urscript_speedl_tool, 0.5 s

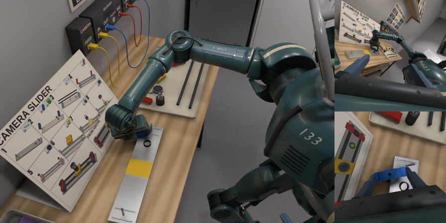R -105 761 641, 14 88 46, 96 -23 15, 79. L 150 485 177, -33 13 94, 84 -42 35, 110. Base. Camera 792, 0 71 70, 100 0 0

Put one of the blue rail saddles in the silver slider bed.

speedl(in_tool([0.029, 0.015, -0.060, 0.01, 0.00, 0.00]), a=5) # right
rq_move(93) # right
speedl(in_tool([0.000, 0.000, 0.000, 0.00, 0.00, 0.00]), a=5) # left
rq_move(0) # left
set_base([0.000, 0.000, 0.000])
